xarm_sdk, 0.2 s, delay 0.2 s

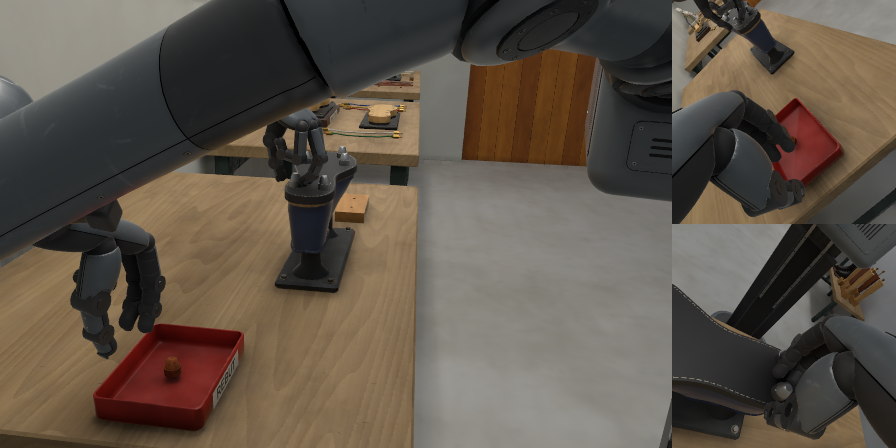R 528 39 179, -1 3 -100, -100 3 1, 26, tips 17 25 123, 25 68 124, 6 68 124, -13 40 66. L 512 452 135, 0 0 -100, -9 100 0, 30, tips 17 -24 123, 26 -70 125, 6 -70 125, -13 -40 67. Base. Camera 164 837 416, 33 -88 -34, -93 -35 2
right.set_servo_cartesian([528.2, 39.3, 178.9, 179.3, 1.5, -91.6])
right.set_gripper_position(232)
right.move_thumb(16.7, 25.2, 123.3)
right.move_index(25.4, 67.6, 124.3)
right.move_middle(5.6, 68.0, 124.2)
right.move_ring(-13.1, 40.0, 66.5)
left.set_servo_cartesian([511.9, 451.5, 135.4, 179.9, -0.2, -174.9])
left.set_gripper_position(263)
left.move_thumb(16.5, -23.6, 123.2)
left.move_index(25.6, -70.0, 125.2)
left.move_middle(5.6, -69.8, 124.5)
left.move_ring(-13.1, -40.0, 66.7)
base.move(0.0, 0.0, 0.0)

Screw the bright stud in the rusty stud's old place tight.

right.set_servo_cartesian([527.3, 41.7, 177.9, 179.9, 1.1, -42.2])
right.set_gripper_position(231)
right.move_thumb(17.1, 24.5, 123.4)
right.move_index(25.3, 67.6, 124.3)
right.move_ring(-13.2, 40.0, 66.6)
left.set_servo_cartesian([511.6, 451.1, 135.8, 180.0, -0.2, -174.9])
left.set_gripper_position(268)
left.move_thumb(16.4, -23.6, 123.2)
left.move_index(25.7, -70.1, 125.1)
left.move_middle(5.6, -69.7, 124.5)
left.move_ring(-13.3, -40.0, 66.8)
